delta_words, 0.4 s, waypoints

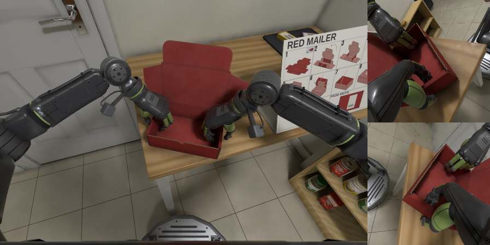R 114 493 301, 19 98 -1, -97 19 17, 28, tips 15 25 124, 24 68 125, 7 68 125, -10 40 62, -21 38 57. L -92 496 351, -8 99 8, -97 -10 22, 29, tips 15 -24 124, 23 -68 125, 6 -68 125, -10 -40 60, -22 -38 57. Base. Head 0 54. Camera 1333, 0 81 59, 100 0 0

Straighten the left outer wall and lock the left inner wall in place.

R right 1 down 4 near 1 tipnear 1 open 1t500500499i500501500m500501500r499501511l500500502 L left 2 down 7 tipnear 1 open 1t500501500i500500500m500499500r500499514l501500502 B500500500
